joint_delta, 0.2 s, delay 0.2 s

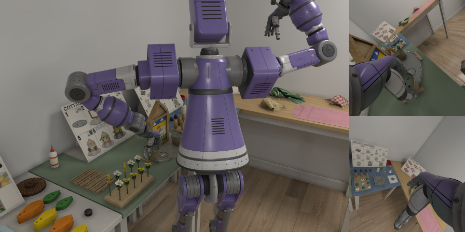R joints 136 82 -63 109 -82 113 -152, 300 -383 588, 0 0 -100, 100 0 0, 96, tips 15 -12 123, 21 106 124, 4 106 125, -13 107 122. L joints 53 85 -111 138 -26 -31 73, 191 211 70, 7 0 -100, -74 67 -5, 52, tips 19 -12 125, 21 -78 125, 4 -80 125, -12 -74 122. Torso joints 521. Base. Camera -1110 313 799, 91 -14 -39, -15 -99 0

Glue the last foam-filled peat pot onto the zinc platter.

R502499502499501502500500 L614355466491666340573485t499483498i500505499m500506499r501504499 T499 B500500500
